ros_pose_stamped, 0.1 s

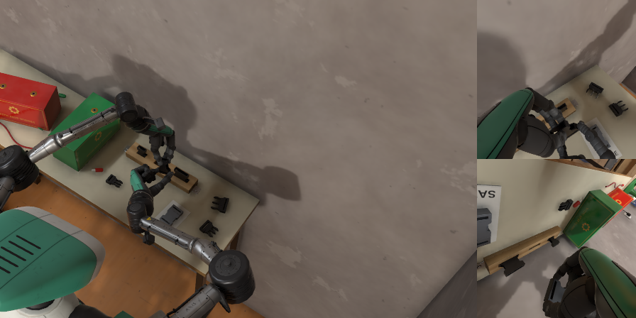R 590 51 938, 98 -15 -15, 7 90 -42, 23, tips 14 18 124, 15 68 126, 7 44 65, -10 42 57, -22 41 52. L 612 61 970, -34 -30 -89, -94 20 29, 7, tips 15 -34 124, 23 -56 126, 6 -57 125, -10 -40 63, -21 -39 57. Camera -225 -524 2455, 53 23 -82, 51 -86 9
right_pose: {position: {x: 0.5896, y: 0.0514, z: 0.9375}, orientation: {x: -0.110, y: 0.752, z: -0.189, w: 0.622}}
right_gripper: {position: 0.0228}
right_thumb: {thumb_x: 0.0140, thumb_y: 0.0183, thumb_z: 0.1245}
right_index: {index_x: 0.0145, index_y: 0.0679, index_z: 0.1258}
right_middle: {middle_x: 0.0067, middle_y: 0.0443, middle_z: 0.0645}
right_ring: {ring_x: -0.0103, ring_y: 0.0424, ring_z: 0.0571}
right_little: {little_x: -0.0216, little_y: 0.0412, little_z: 0.0520}
left_pose: {position: {x: 0.6124, y: 0.0612, z: 0.9701}, orientation: {x: 0.632, y: -0.740, z: 0.004, w: 0.233}}
left_gripper: {position: 0.0071}
left_thumb: {thumb_x: 0.0151, thumb_y: -0.0344, thumb_z: 0.1240}
left_index: {index_x: 0.0235, index_y: -0.0563, index_z: 0.1257}
left_middle: {middle_x: 0.0058, middle_y: -0.0568, middle_z: 0.1249}
left_ring: {ring_x: -0.0097, ring_y: -0.0402, ring_z: 0.0631}
left_little: {little_x: -0.0209, little_y: -0.0388, little_z: 0.0568}

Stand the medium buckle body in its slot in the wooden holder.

right_pose: {position: {x: 0.5885, y: 0.0516, z: 0.9371}, orientation: {x: -0.110, y: 0.752, z: -0.189, w: 0.622}}
right_gripper: {position: 0.0229}
right_thumb: {thumb_x: 0.0140, thumb_y: 0.0173, thumb_z: 0.1245}
right_index: {index_x: 0.0145, index_y: 0.0689, index_z: 0.1258}
right_middle: {middle_x: 0.0067, middle_y: 0.0444, middle_z: 0.0645}
right_ring: {ring_x: -0.0105, ring_y: 0.0427, ring_z: 0.0570}
right_little: {little_x: -0.0212, little_y: 0.0408, little_z: 0.0522}
left_pose: {position: {x: 0.6124, y: 0.0614, z: 0.9703}, orientation: {x: 0.631, y: -0.740, z: 0.004, w: 0.233}}
left_gripper: {position: 0.0000}
left_thumb: {thumb_x: 0.0164, thumb_y: -0.0496, thumb_z: 0.1186}
left_index: {index_x: 0.0219, index_y: -0.0472, index_z: 0.1227}
left_middle: {middle_x: 0.0055, middle_y: -0.0499, middle_z: 0.1220}
left_ring: {ring_x: -0.0097, ring_y: -0.0402, ring_z: 0.0608}
left_little: {little_x: -0.0201, little_y: -0.0398, little_z: 0.0545}
